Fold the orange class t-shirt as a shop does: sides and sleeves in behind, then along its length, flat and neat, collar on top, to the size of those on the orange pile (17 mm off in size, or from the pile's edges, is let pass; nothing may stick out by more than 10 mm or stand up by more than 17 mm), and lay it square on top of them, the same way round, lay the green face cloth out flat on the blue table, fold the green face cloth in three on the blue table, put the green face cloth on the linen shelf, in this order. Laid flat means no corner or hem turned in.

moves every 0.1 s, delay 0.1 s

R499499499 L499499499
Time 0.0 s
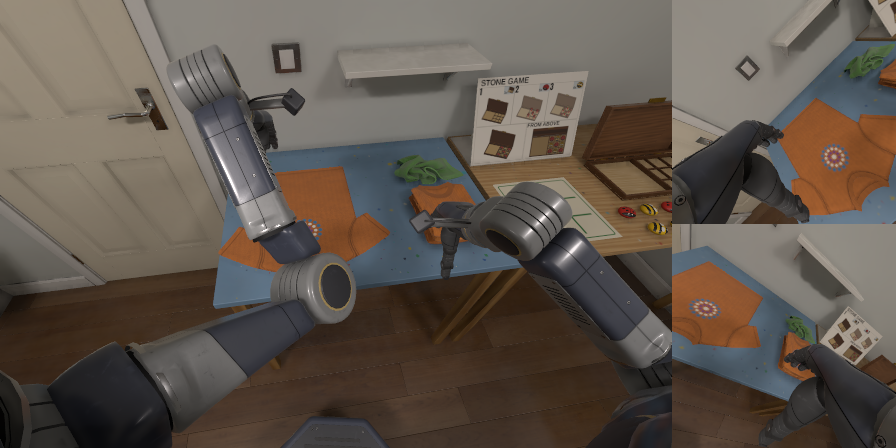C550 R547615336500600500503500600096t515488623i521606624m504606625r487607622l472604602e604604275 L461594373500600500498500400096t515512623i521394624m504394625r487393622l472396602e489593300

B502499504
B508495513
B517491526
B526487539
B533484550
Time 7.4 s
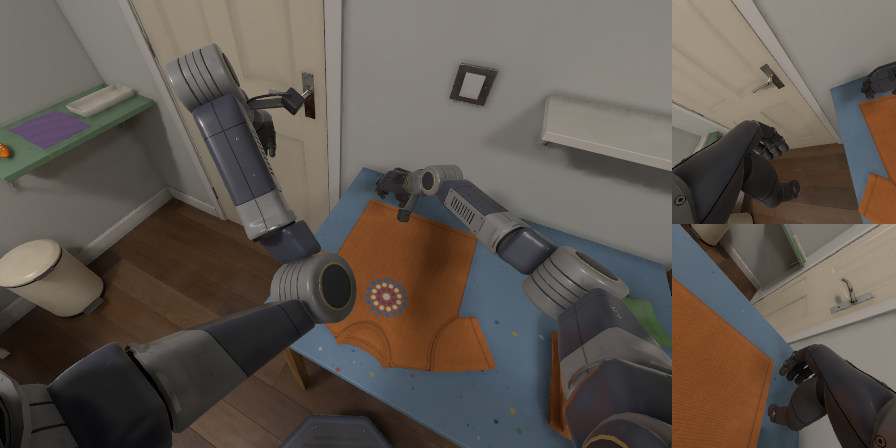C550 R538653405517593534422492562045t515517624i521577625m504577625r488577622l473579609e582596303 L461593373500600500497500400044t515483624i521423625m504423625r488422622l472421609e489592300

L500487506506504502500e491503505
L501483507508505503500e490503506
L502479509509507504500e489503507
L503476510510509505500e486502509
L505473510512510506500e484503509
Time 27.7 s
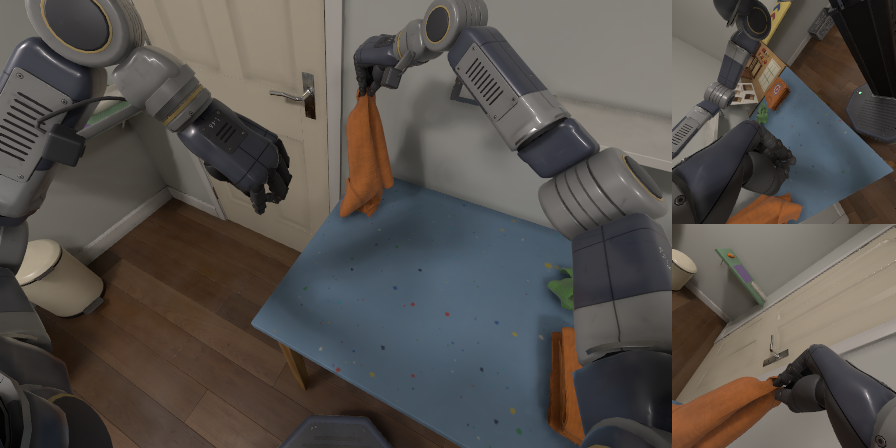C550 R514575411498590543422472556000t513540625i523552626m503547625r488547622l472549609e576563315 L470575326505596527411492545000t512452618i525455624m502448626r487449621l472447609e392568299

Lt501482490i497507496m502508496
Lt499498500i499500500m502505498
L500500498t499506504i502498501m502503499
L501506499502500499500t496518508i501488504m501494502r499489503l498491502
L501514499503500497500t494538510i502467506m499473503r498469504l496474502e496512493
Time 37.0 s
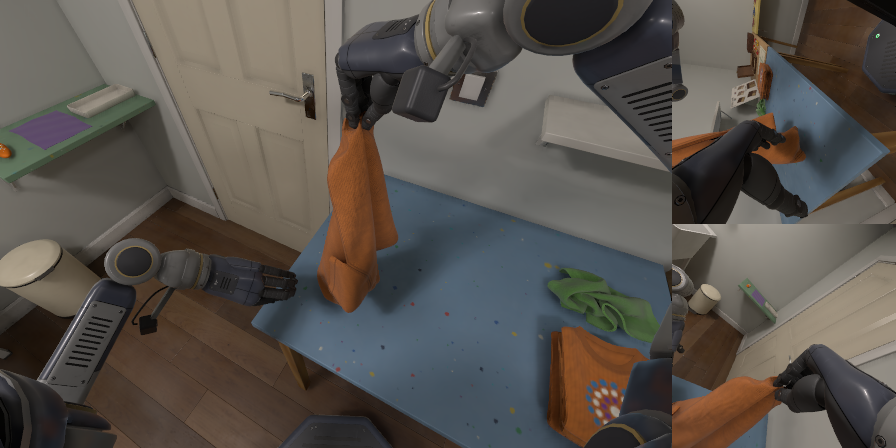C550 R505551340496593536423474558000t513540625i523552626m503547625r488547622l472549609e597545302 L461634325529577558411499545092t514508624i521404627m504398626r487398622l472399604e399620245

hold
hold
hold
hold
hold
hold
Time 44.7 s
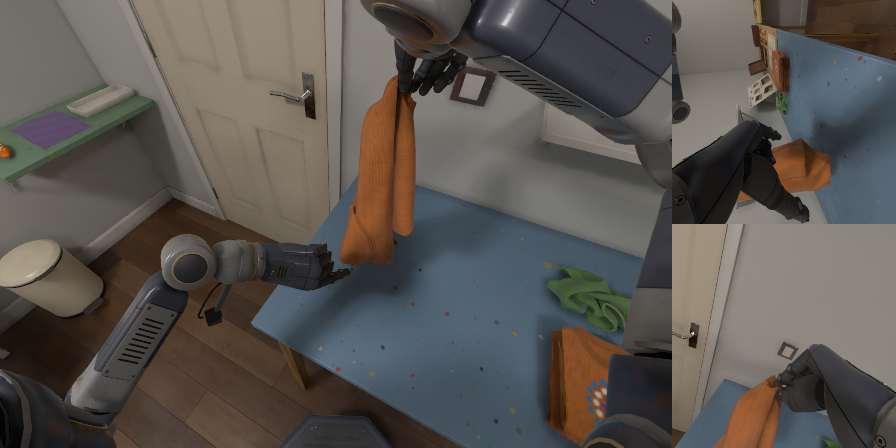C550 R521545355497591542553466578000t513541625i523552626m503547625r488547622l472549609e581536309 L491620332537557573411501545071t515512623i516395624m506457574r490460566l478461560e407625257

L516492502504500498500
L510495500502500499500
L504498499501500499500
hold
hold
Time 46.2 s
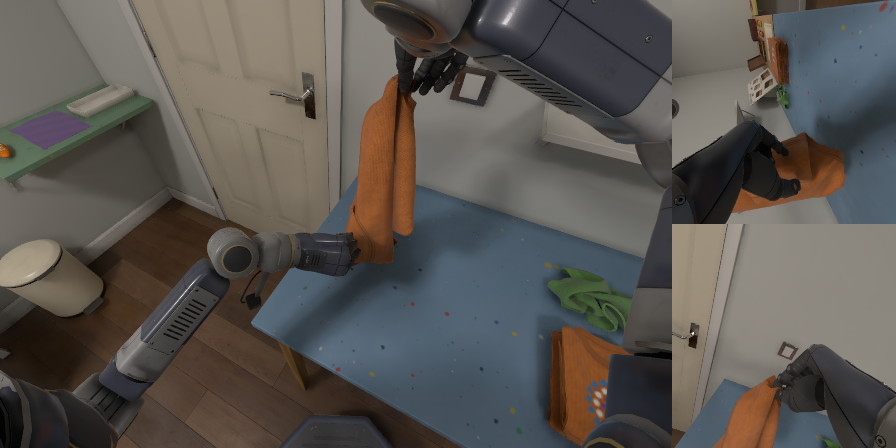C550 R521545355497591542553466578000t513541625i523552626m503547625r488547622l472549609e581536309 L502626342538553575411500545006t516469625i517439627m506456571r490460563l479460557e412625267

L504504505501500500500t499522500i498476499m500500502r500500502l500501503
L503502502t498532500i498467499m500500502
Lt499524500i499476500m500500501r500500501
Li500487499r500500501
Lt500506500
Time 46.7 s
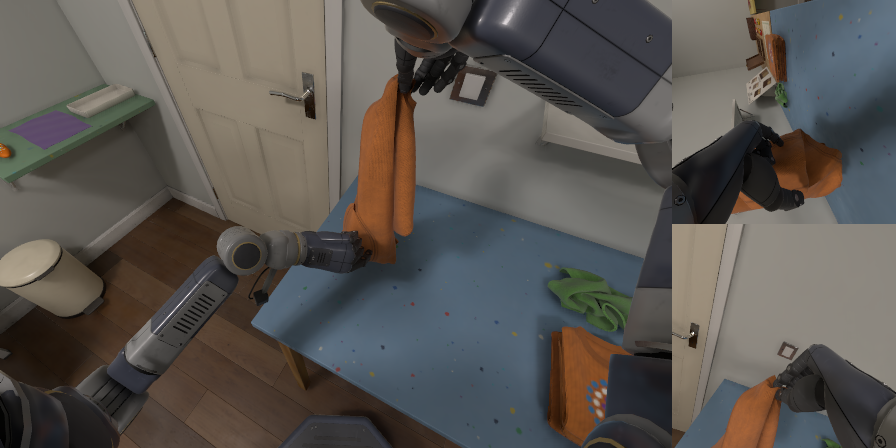C550 R521545355497591542553466578000t513541625i523552626m503547625r488547622l472549609e581536309 L504627344538553576411499545055t514501625i515405626m506457574r490460565l479461559e412625268

hold
Lt501500500i500502500
Lt500496500i500506500
Lt500496500i500506500
Lt500496500i500506500
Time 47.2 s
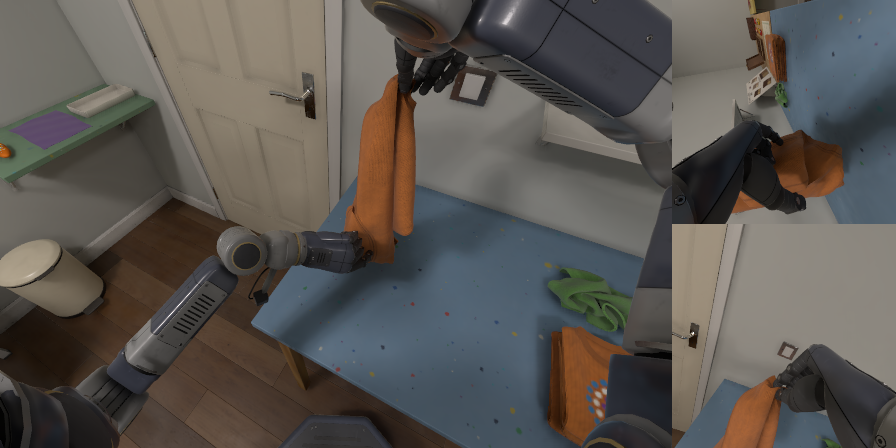C550 R521545355497591542553466578000t513541625i523552626m503547625r488547622l472549609e581536309 L504627344538553576411499545051t515499625i515409625m506457574r490460566l479461560e412625268

Lt500496500i500506500
Li500506500
Lt500496500i500506500
Lt500496500i500506500
Li500506500
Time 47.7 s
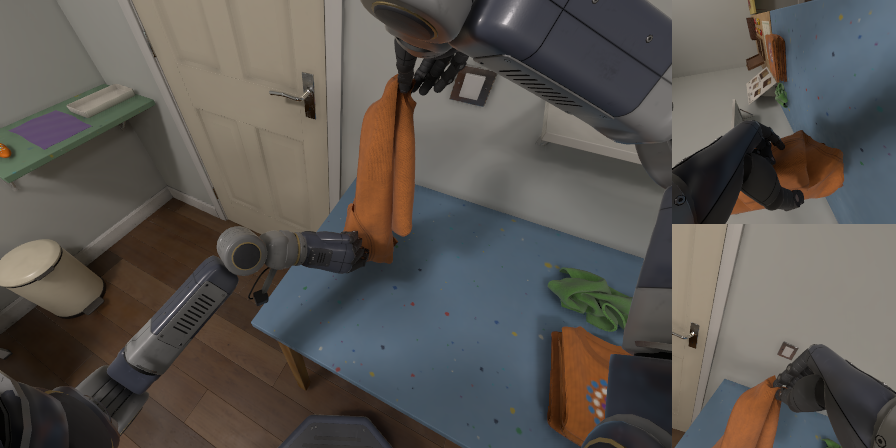C550 R521545355497591542553466578000t513541625i523552626m503547625r488547622l472549609e581536309 L504627344538553576411499545042t515494625i515418625m506457574r490460566l479461560e412625268

Lt500497500i500505500
Lt500497500i500505500
Lt500497500i500505500
Lt500497500i500505500
Lt500496500i500504500
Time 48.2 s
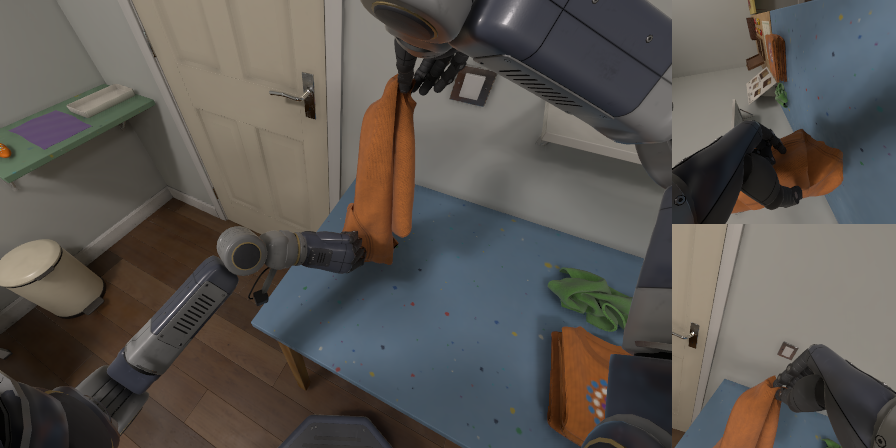C550 R521545355497591542553466578000t513541625i523552626m503547625r488547622l472549609e581536309 L504627344538553576411499545033t515490625i515426625m506457574r490460566l479461560e412625268

Lt500496500i500504500
Lt500496500i500504500
Lt500495500i500504500
Lt500495500i500504500
Lt500495500i500504500
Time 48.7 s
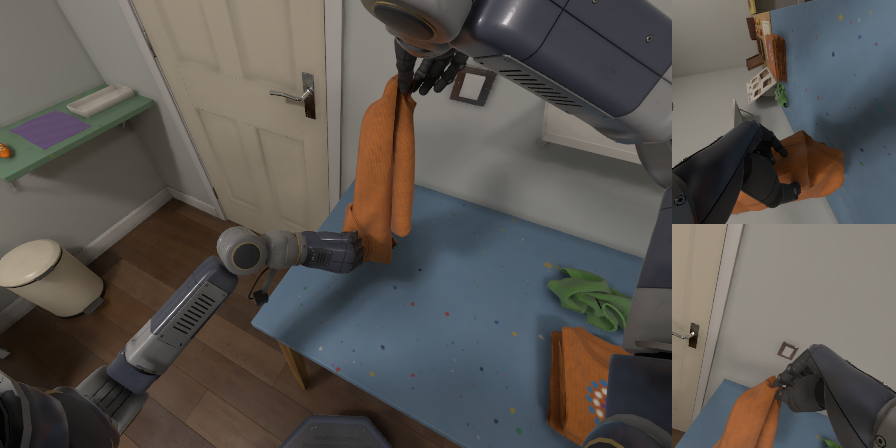C550 R521545355497591542553466578000t513541625i523552626m503547625r488547622l472549609e581536309 L504627344538553576411499545024t515483625i515431625m506457574r490460566l479461560e412625268

Lt500495500i500504500
Lt500495500i500505500
Lt500494500i500505500
Lt500494500i500505500
Lt500494500i500505500
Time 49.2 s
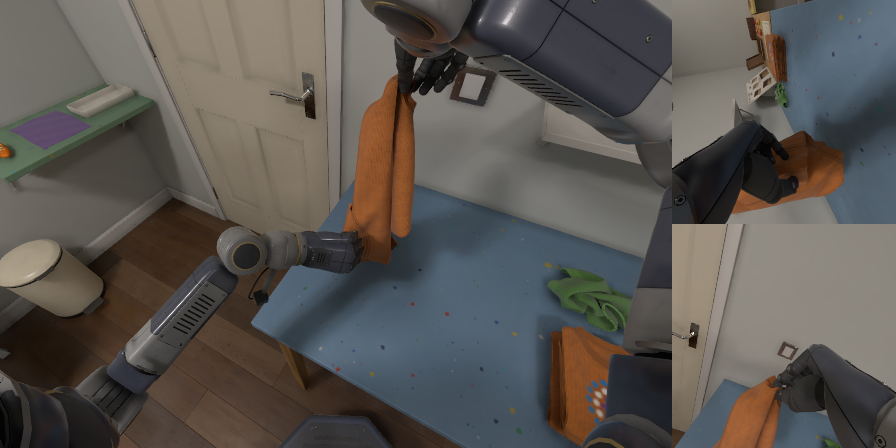C550 R521545355497591542553466578000t513541625i523552626m503547625r488547622l472549609e581536309 L504627344538553576411499545013t515476625i516438625m506457574r490460566l479461560e412625268

Lt500494500i500505500
Lt500494500i501505500
Lt500494500i501505500
Lt500494500i501505500
Lt500494500i500505500
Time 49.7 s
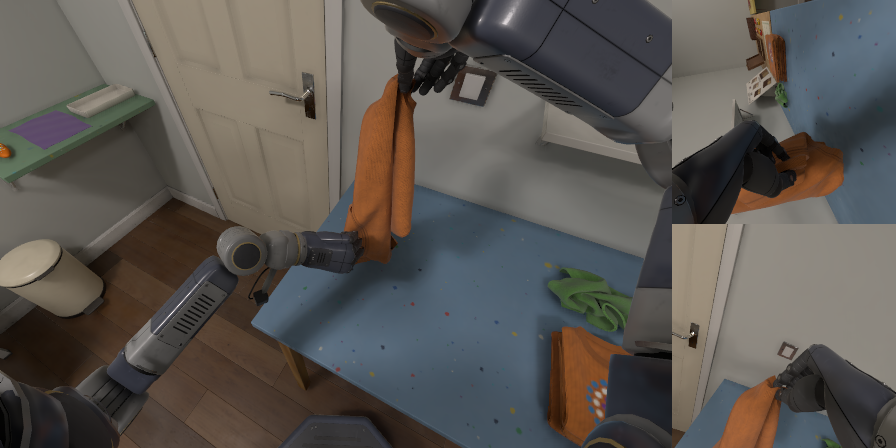C550 R521545355497591542553466578000t513541625i523552626m503547625r488547622l472549609e581536309 L504627344538553576411499545001t515467625i516445626m506457574r490460566l479461560e412625268

Lt500494499i501505499
Lt500494500i501506499
Lt500494499i501506498
Lt500494500
Lt500493499i500503499
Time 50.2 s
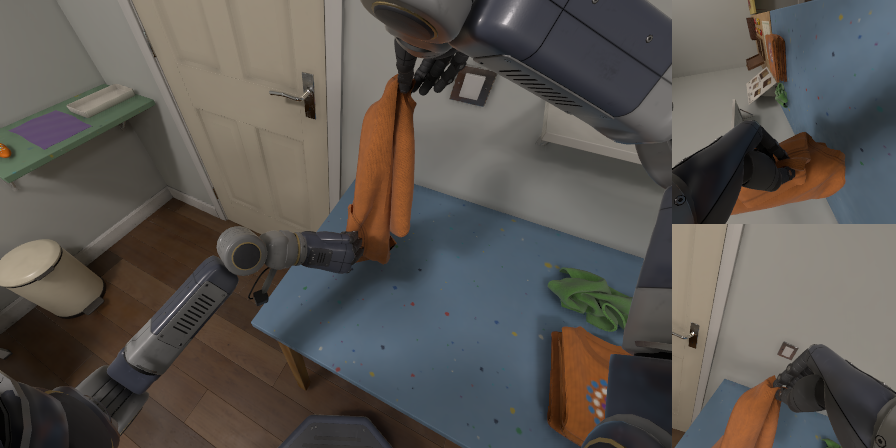C550 R521545355497591542553466578000t513541625i523552626m503547625r488547622l472549609e581536309 L504627344538553576411499545000t515463625i517447626m506457574r490460566l479461560e412625268

Lt500489497i501509497m500500499r500500499l500500499
Lt502482493i503516494m500500497r500500497l501500497
Lt502479492i504521492
Lm500500497r500500497
Lm500500497r500500497l501500497
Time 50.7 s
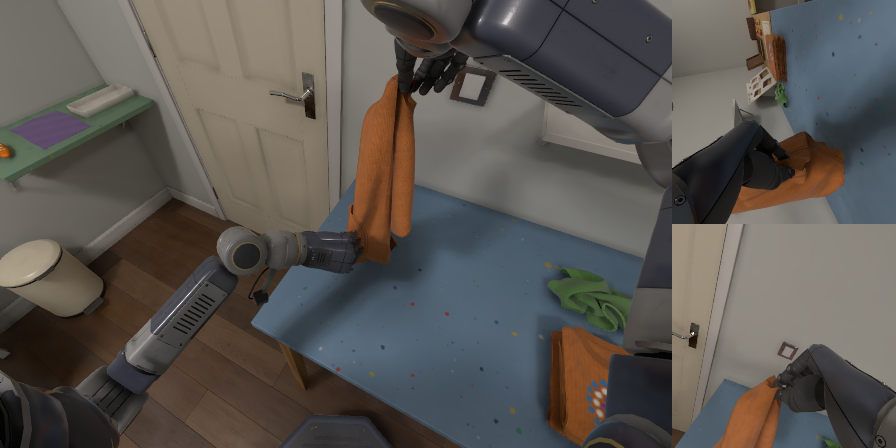C550 R521545355497591542553466578000t513541625i523552626m503547625r488547622l472549609e581536309 L504627344538553576411499545000t515462625i516448626m506456571r490460563l479461557e412625268

Lm500500497
Lm500500497r500500497
Lm500500497r500499497l500500498
Lm500500497l500500498
Lm500500497r500499498l500499498
Lm500500497r500499498
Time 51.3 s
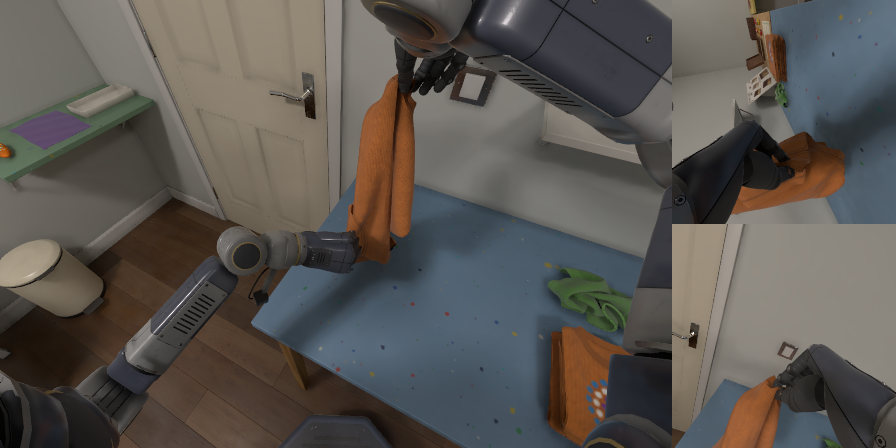C550 R521545355497591542553466578000t513541625i523552626m503547625r488547622l472549609e581536309 L504627344538553576411499545000t515462625i516448626m506456566r490459558l479461553e412625268

Lm500499498l500499499
Lr499499499l500499499
Lm500499499r499499499
Ll500499499
Lr500499499
hold
hold
Lr500499500
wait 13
R500499502501498500500 L499497497
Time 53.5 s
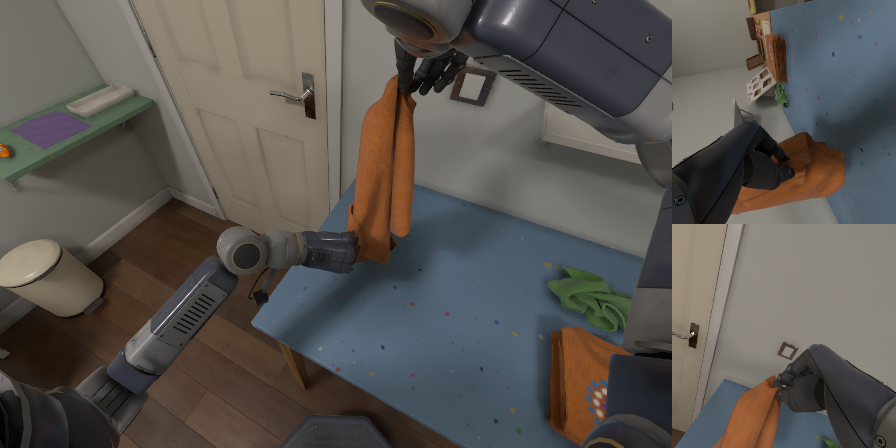C550 R521545355497591542553466578000t513541625i523552626m503547625r488547622l472549609e581536309 L504627344538553576411499545000t515462625i516448626m506455563r490457556l478459551e412625268

R501498506501495498500 L497494496499500500500
R501497510501492497500 L496491494
R501497513501491496500 L495488493499500501500
R500498514501490496500 L494487493498500501500
R500498515501490496500 L493486493498501501500
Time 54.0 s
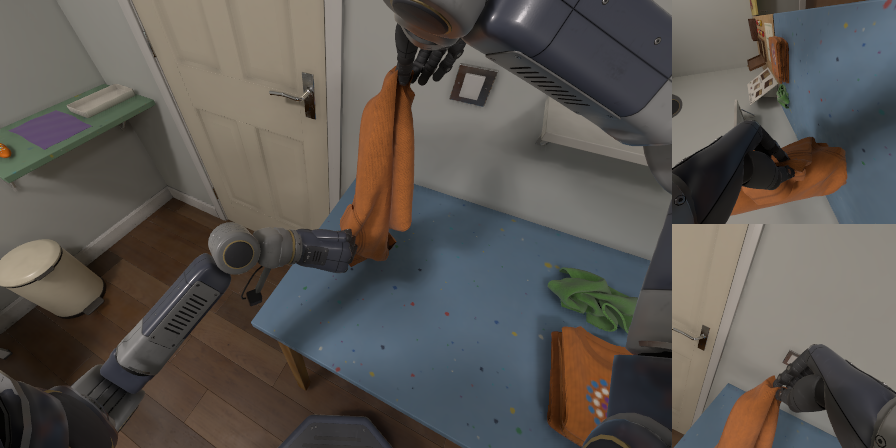C550 R521544361496590543539462584000t512541625i523552626m502547625r488547622l472549609e584538308 L501622341538555574411500545000t515462625i516448626m506455563r490457556l478459551e410624269

R500498515501490495500 L493485493498500501500
R499498514501489495500e508502496 L494485493497500501500
R499499514502489496500 L493485493
R499499514502490496500 L493484493498500501500
R498499515501490495500 L492484493497500501500
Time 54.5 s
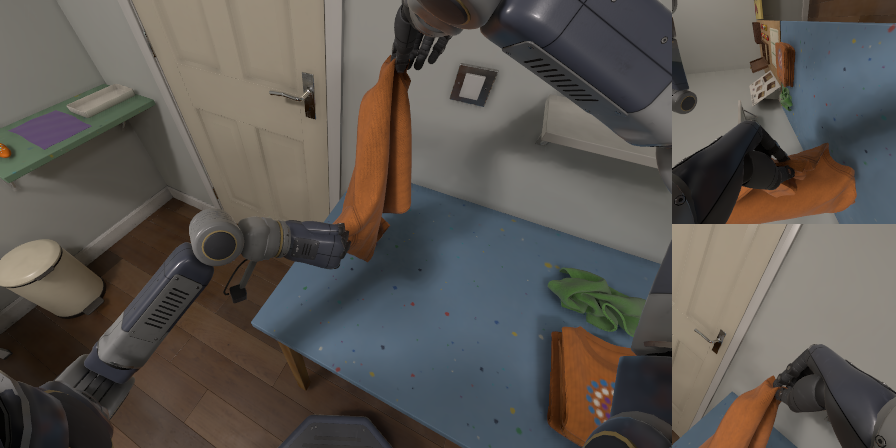C550 R520544370495590544518458589000t512541625i523552626m502548625r488547622l472549609e588540307 L497614338537559572411500546000t515462625i516448626m506455563r490457556l478459551e406620272

R498499516501490495500 L492484493497500501500
R498499516501490495500 L492483493498500502500
R498499515501490495500 L491482493498500502500
R497500515501490495500 L491481492497500502500
R496501516501490495500 L490480492496500502500
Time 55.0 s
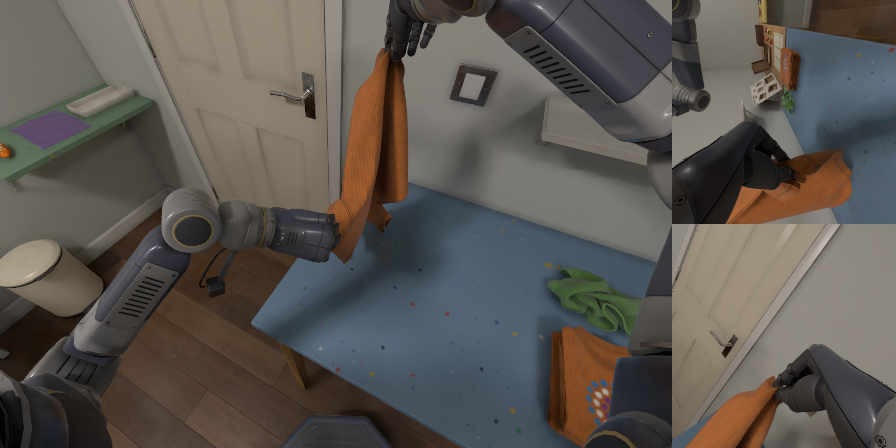C550 R519544379496590544496456590000t512541625i523552626m502548625r488547622l472549609e589543307 L492605334535564569411500546000t515462625i516448626m506455563r490457556l478459551e402614278

R496502517501490495500e499504502 L489480493496500502500e488482512
R496502517501490495500 L489479493496500502500e487481512
R496502516501490495500 L488478493496500502500
R495503516501490495500 L488478493496500502500
R495503516501490495500 L489478494496500502500
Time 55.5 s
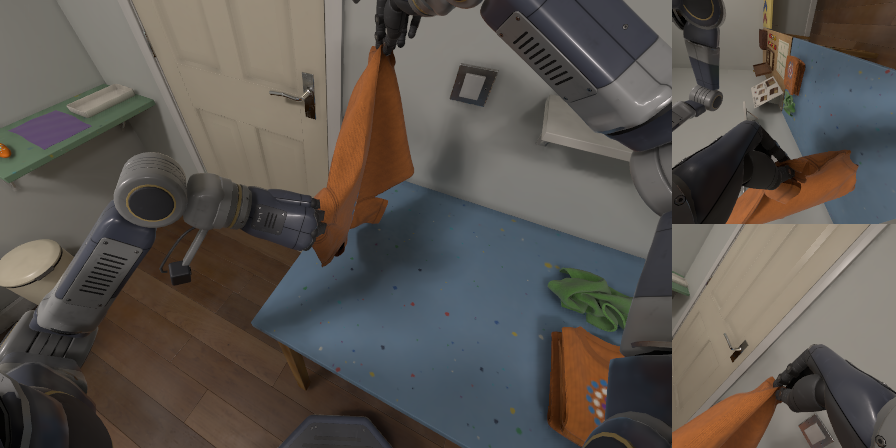C550 R516545390497590544474457586000t512541625i523551626m502548626r488547622l472549609e587546309 L486593330533570563411500546000t515462625i516448626m506455563r490457556l478459551e396604284

R494503516501490494500 L489477495496500502500
R493503515501490495500 L490476496497500502500
R493504514501491495500 L490477497497500502500
R493505513501491495500 L490477497497500502500e493477510
R492506513501491495500 L491476498497500502500e493475510
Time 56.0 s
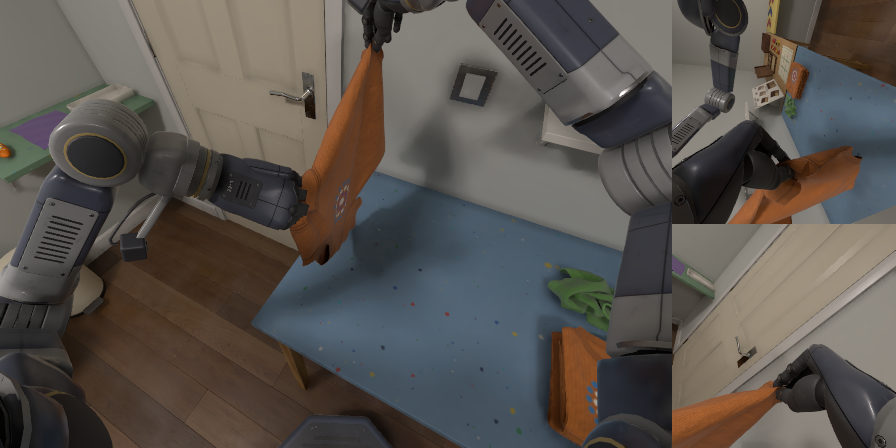C550 R512548398498589545455459579000t512541625i523551626m502548626r488547622l472549609e581548312 L480581328530575559411500546000t515462625i516448626m506455563r490457556l478459551e392592290

R492507512501491495500 L491474499497500502500
R491508512500491495500 L491474499497500503500
R491509512500491495500 L491474499498499503500
R490510512501491495500 L491474499498499503500
R491510511501492495500 L492475499498499503500
